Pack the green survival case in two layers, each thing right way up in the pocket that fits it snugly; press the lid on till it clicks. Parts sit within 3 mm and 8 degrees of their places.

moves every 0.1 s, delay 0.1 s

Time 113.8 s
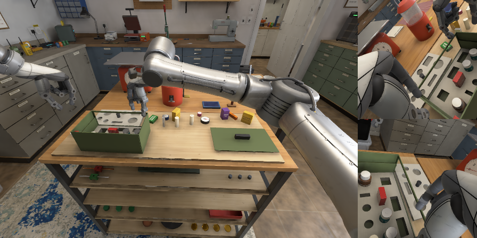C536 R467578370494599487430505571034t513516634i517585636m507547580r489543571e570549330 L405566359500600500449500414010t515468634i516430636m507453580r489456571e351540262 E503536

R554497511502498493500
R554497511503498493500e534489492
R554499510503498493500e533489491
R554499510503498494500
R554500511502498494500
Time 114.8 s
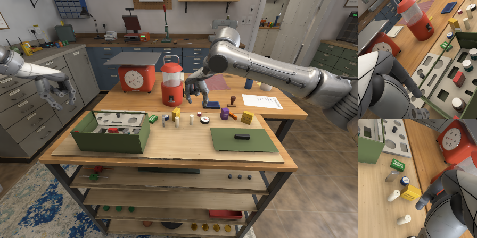C536 R521577382515599497427513567034t513516634i517585636m507547580r489543571e602546320 L404566359500600500449500414010t515468634i516430636m507453580r489456571e351540262 E503536

R553506511503498493500e521495487
R553506510503498494500e522498486
R553507510503498494500e521501486
R554509510503498494500e519499486
R553512510503498494500
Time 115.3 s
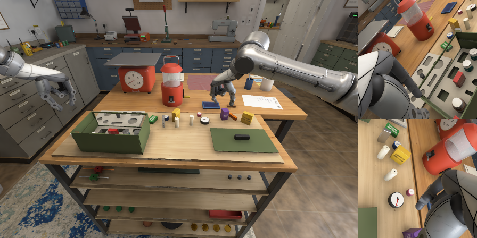C536 R549581389526596503426518565034t513516634i517585636m507547580r489543571e615546312 L404566359500600500449500414010t515468634i516430636m507453580r489456571e350540262 E503536

R552513511503498494500
R551516510503498494500
R548521509503498494500
R543525507503498494500
R529525505502498496500
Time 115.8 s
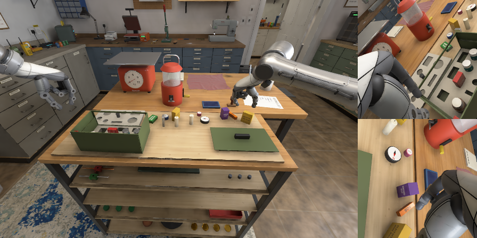C536 R577589395537592510426523563034t513516634i517585636m507547580r489543571e626550303 L404565359500600500449500414010t515468634i516430636m507453580r489456571e350539262 E503536

R516522502502499497500
R506513500
hold
R500501499500500500500
hold
hold
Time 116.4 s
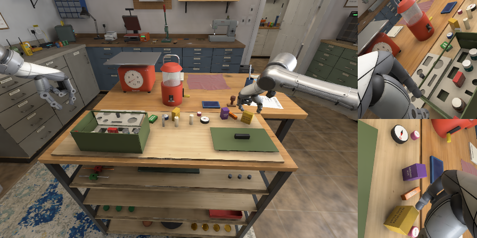C536 R582595396539591512426524562034t513516634i517585636m507547580r489543571e628552302 L404565359500600500449500414010t515468634i516430636m507453580r489456571e350539262 E503536

R500507499
R499513499
R499516499
R500514499
R501509499
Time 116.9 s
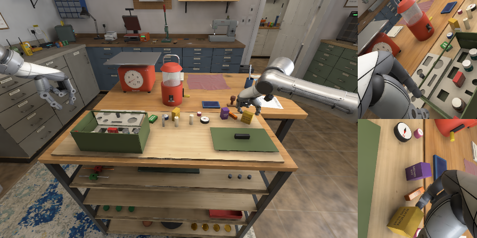C536 R581599396539591512426524562034t513516634i517585636m507547580r489543571e627555302 L404565359500600500449500414010t515468634i516430636m507453580r489456571e350539262 E503536

R501504499
hold
Rt500502500i499497500
Rt501505500i500494500
Ri500494500
Rt501504500i500493500
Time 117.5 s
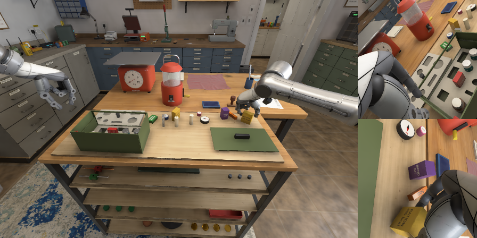C536 R581602396539591512426524562031t513518634i516583636m507547580r489543571e628556302 L404565359500600500449500414010t515468634i516430636m507453580r489456571e350539262 E503536

Rt500502499i500495499
Rt500508499i501491498m500500498r500500498
Rt501513498i502487497m500500496r500500497
Rt501514498r500500497
R500499499t501515498i501487498m500500497r500500497
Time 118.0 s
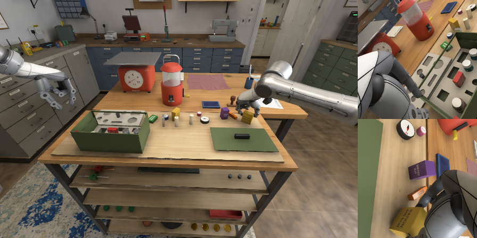C536 R581602396539591512426524562027t513519634i517579635m507547576r489543569e628556302 L404565359500600500449500414010t515468634i516430636m507453580r489456571e350539262 E503536

R500490499t501514498m500500497r500500497
R497479498500499500500t501514498i501486497m500500497r500500497e496485504
R485469496500497500500t501513498m500500497r500501497e493480506
R471465493500495500500t501513498m500500497r500501497
R458470491500493500500t501514498m500500497r500501497
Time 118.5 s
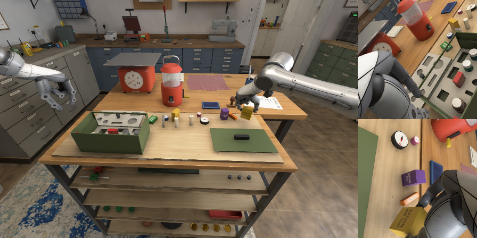C536 R575591395539591513423524559027t514520634i516579636m507547572r489544564e625550304 L404566359500600500449500414010t515468634i516430636m507453580r489456571e350540262 E503536

R451474490500492500500t501513497m500500497r500501497
R448480489500492500500t501513497m500501498
R448483489500493500500t501514497m500501498r500501499
R447486489500492501500t501514498m500501499r500502499
R447488488500492501500t501514498m500501499e473490518
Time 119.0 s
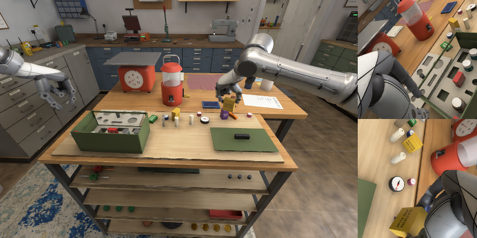C536 R548579390537591519416524548027t514520634i516578636m507548568r489546561e615545312 L404566359500600500449500414010t515468634i516430636m507453580r489456571e350540262 E503536

R446489489500492501500t501514498e469489519
R446489489500492500500t501514498e468490518
R446491488500492500500t501514498e465492518
R446491488500492500500t501514498e465492516
R446492489500492501500t501514498
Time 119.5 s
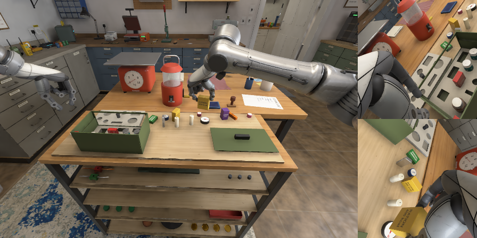C536 R522575385534591523410524536028t514520634i516578636m507549568r489547560e602542320 L404566359500600500449500414010t515468634i516430636m507453580r489456571e350539262 E503536

R446493489500492501500t501514498
R446494488500492501500t501514498
R446495488500492500500t501514498
R445495489501492500500t501514498
R445496489501492501500t501514498
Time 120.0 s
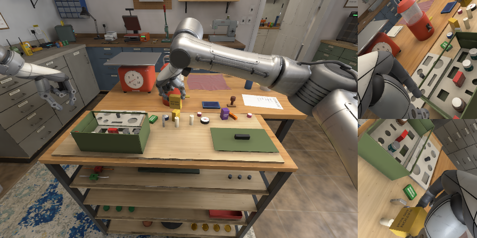C536 R490571380530591528406525522028t514520634i516578636m507549568r489547560e577539328 L404566359500600500449500414010t515468634i516430636m507453580r489456571e351540262 E503536

R445497488500492501500t501514498e455492504
R446499488500492501500t501514498
R446501489501492500500t501514498
R449507489501492501500t501514498
R464523492501494501500t501514498
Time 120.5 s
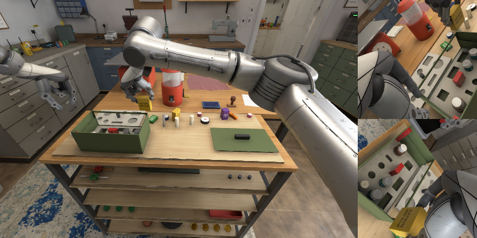C536 R460571374526591532403524508028t514520634i516578636m507549568r489547560e553537329 L405566359500600500449500414010t515468634i516430636m507453580r489456571e351540262 E503536

R482541495t501514498
R495548499t501514498
R500545499t501514498e501522502
R501534499t501514498
R501523498t501514498
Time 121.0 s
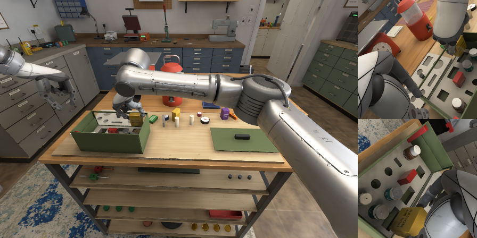C536 R455591373525591533403524506028t514520634i516578636m507549568r489547560e550547330 L405566359500600500449500414010t515468634i516430636m507453580r489456571e351540262 E503536

R501512498t501514498
Rt501514498
Rt501514498
Rt501514498
R501500499t501514498
R501502500499500502500t501514498
R501503501499500504500t501514498
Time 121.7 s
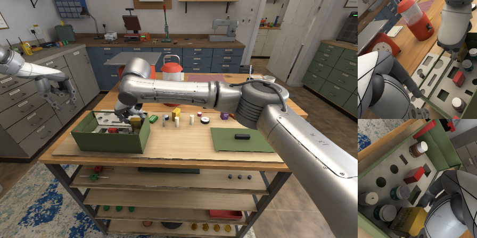C536 R455595373524591533403524506028t514520634i516578636m507549568r489547560e550551330 L405566359500600500449500414010t515468634i516430636m507453580r489456571e351540262 E503536

R502503501t501514498
R502503499t501514498
R501503498t501513498
R501504498t501513498
R501504499t501514498
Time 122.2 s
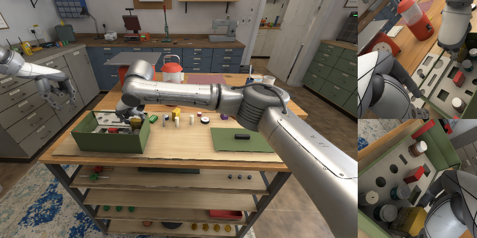C536 R455597374521592532402521506028t514520634i516578636m507549568r489547560e552553330 L405566359500600500449500414010t515468634i516430636m507453580r489456571e351540262 E503536

R501504499t501513498
Rt501513498
Rt500513498
Rt500513498
Rt500513498
Rt500513498
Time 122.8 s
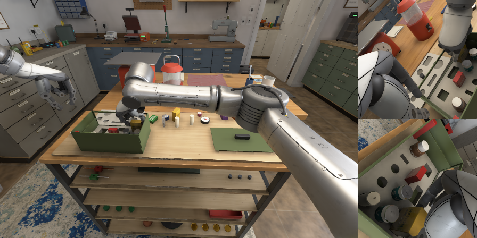C536 R455598374521592532402520505028t514520634i516579636m507549568r489547560e552554331 L405566359500600500449500414010t515468634i516430636m507453580r489456571e351540262 E503536

R502503500t500513498
R502505500499501501500t500513498
R502507500t500513498
R502507500t500510499i501490498
Rt500503500i500497500
Rt500499500i500501500
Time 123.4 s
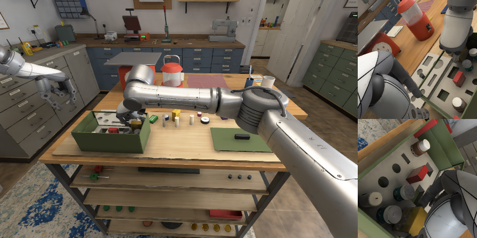C536 R455599374520592532402520506027t514520634i516579636m507549568r489547560e552555331 L405566359500600500449500414010t515468634i516430636m507453580r489456571e351540263 E503536

hold
Rt500498500
Ri500500499
Rt499495500i500502500
Rt499494500
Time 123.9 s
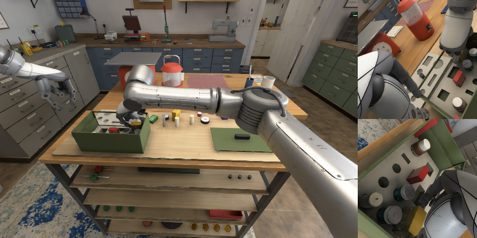C536 R455600374520592532402520506029t514520634i516582635m507549568r489547560e552555331 L405566359500600500449500414010t515468634i516430636m507453580r489456571e351540263 E503536

hold
Rt499493500
Rt499493500
R501501500t499492500
R501500500t500499501i500497500m500499512r500496512
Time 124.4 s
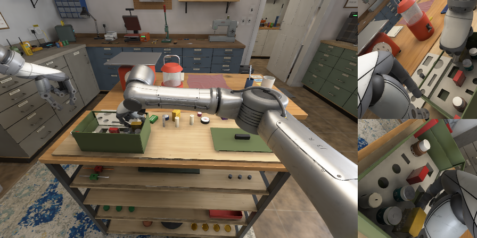C536 R455600374520593532402520506031t513518634i516583636m507549568r489547560e552555331 L405566359500600500449500414010t515468634i516430636m507453580r489456571e351540262 E503536

R501491500t501505501i500494500
R502480500t501509501i500491500m500499510
R503467501t502512500i500494500m500500503
R506459501t500505499i500494499r500501500
R520461504497501502500t500509498i501488498m500500497r500501497
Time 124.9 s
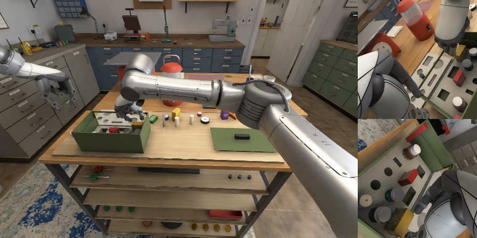C536 R455590374521593532402520506017t515527635i516575636m507547580r489543572e552551330 L405566359500600500449500414010t515468634i516430636m507453580r489456571e351540262 E503536

R535469509494501504500t501511497i502484496r500500497
R548481514493501505500t500501500i500500501m500500501r500500501
R552490515493501505500t499499501i499503501r500500502e537498499
R552496515492500505500t499495502i499508502r500500502
R552499515492500505500
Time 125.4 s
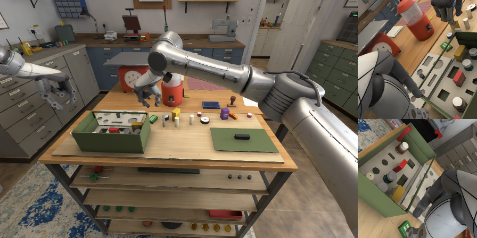C536 R478578381513597520401512505010t515531634i517568635m507547580r489544571e571547330 L405566359500600500449500414010t515468634i516430636m507453580r489456571e351540262 E503536

R552504515492501505500
R552507515493501504500
R551512515493500504500
R549516514493500505500
R545523513493500504500
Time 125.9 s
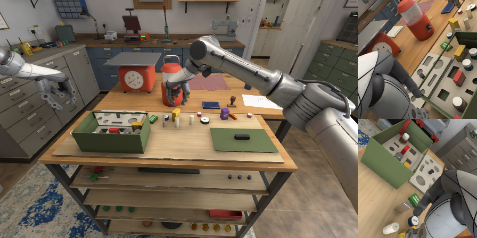C536 R501582388505600509400504505013t515530635i517571635m507547580r489543571e584552327 L404566359500600500449500414010t515468634i516430636m507453580r489456571e351540262 E503536

R538527510494500503500e512512496 Le501503505
R524526506496500502500e506510498
R512522503497500502500e501509499
R504513500
hold
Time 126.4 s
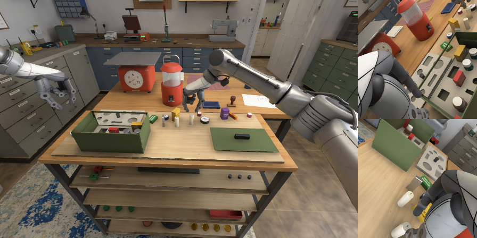C536 R515593392499600500400499504013t515530635i517571635m507547580r489543571e591560325 L404566358500600500449500414010t515468634i516430636m507453580r489456571e350539262 E503536

hold
R501500499
R501501499
R501505499
R501510499
R500513499
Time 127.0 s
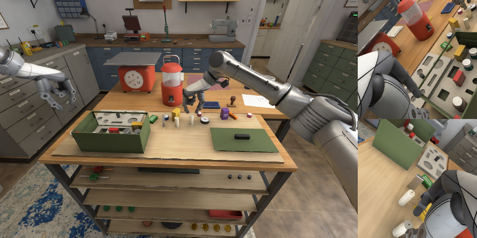C536 R515595392499600500400499504013t515530635i517571635m507547580r489543571e591561325 L404566359500600500449500414010t515468634i516430636m507453580r489456571e351539262 E503536

R500512499
R501512499
R501510499
R501506499
R501502499
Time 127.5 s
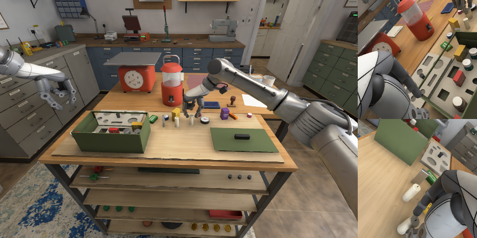C536 R515601392499600500400499504013t515530635i517571635m507547580r489543571e591564325 L404566358500600500449500414010t515468634i516430636m507453580r489456571e351539262 E503536

hold
Rt501505500i500497500
Rt501507500i500496500
Ri500495500
Rt501505500i500495500
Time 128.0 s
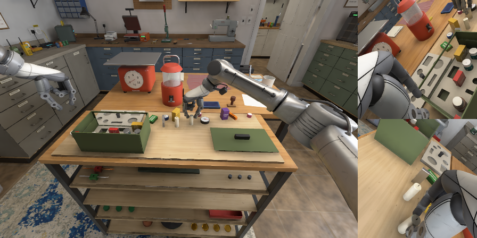C536 R515601392499600500400499504006t516535635i517568636m507547580r489543571e591564325 L404566358500600500449500414010t515468634i516430636m507453580r489456571e351539262 E503536

Rt500504499i500496499
Rt501510497i501490497m500500497r500500498
Rt502517494i503484494r500500497
Rt502517494i503484494m500500496r500500497
R501495498t502518494i503482494m500500497r500500497
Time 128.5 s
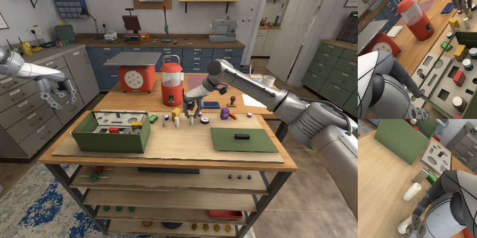C536 R515601392499600500400499504004t516537634i517566635m507547578r489543569e591564325 L404566359500600500449500414010t515468634i516430636m507453580r489456571e351539262 E503536

R501484498t501518494m500500497r500500497
R496471496t501518494m500500497r500500497
R488460493t502518494m500500497r500501497
R477457488t502518494m500500497r500501497
R467461483t502518494m500500497r500501497e483473505
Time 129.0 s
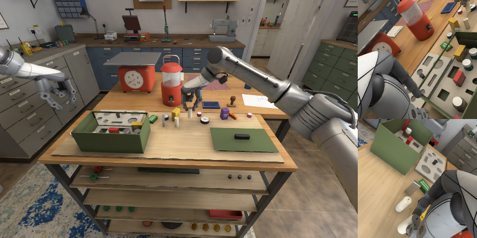C536 R510585390499600500400499504004t516537634i517566636m507547572r489544564e589556326 L404566358500600500449500414010t515468634i516430636m507453580r489456571e350539262 E503536

R459468479t502518494m500500497r500501497
R455474477t502518494m500500497
R452480476t502518494m500501498r500501499
R452485476t502518494m500501498r500501499
R450490475t501518494
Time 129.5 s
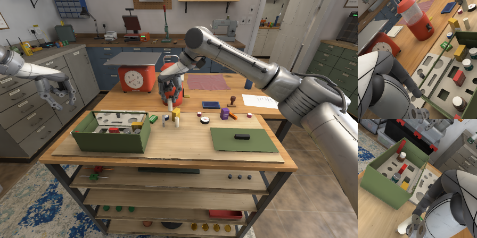C536 R488573380500600500400500504004t516537634i517566636m507548569r489546561e580549328 L404566359500600500449500414010t515468634i516430636m507453580r489456571e351539262 E503536

R449494474t501518494
R449497474t501518494e466490503
R449500475t501518494e464491502
R450505475t501518494e463495501
R451510475t501518494e463499500
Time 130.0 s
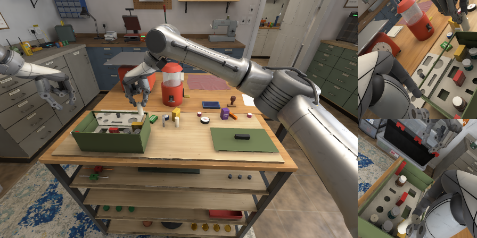C536 R461571367500600500400500504004t516537634i517566636m507548568r489546560e564545330 L404566359500600500449500414010t515468634i516430636m507453580r489456571e351539262 E503536

R452517476t501518494
R456526477t501518494
R466534482t501518494
R481539489t501518494
R493538495t501518494
